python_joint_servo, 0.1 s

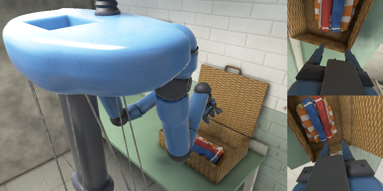R joints -17 11 112 -8 -100 -74, 548 -103 1094, 42 -1 -91, 91 -4 42, 41. L joints -17 9 105 -3 -105 -75, 500 101 1028, 17 -1 -99, -99 0 -17, 71. Torso joints 839. Base. Camera -385 -594 1772, 60 65 -47, 72 -69 -3
right.servo_j([-0.300, 0.195, 1.957, -0.140, -1.740, -1.285])
right.gripper.move(0.041)
left.servo_j([-0.290, 0.160, 1.837, -0.045, -1.831, -1.302])
left.gripper.move(0.071)
torso.move(0.839)
base.move(0.000, 0.000, 0.000)

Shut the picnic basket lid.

right.servo_j([-0.325, 0.208, 2.027, -0.190, -1.705, -1.284])
left.servo_j([-0.213, 0.102, 1.926, -0.043, -1.837, -1.370])
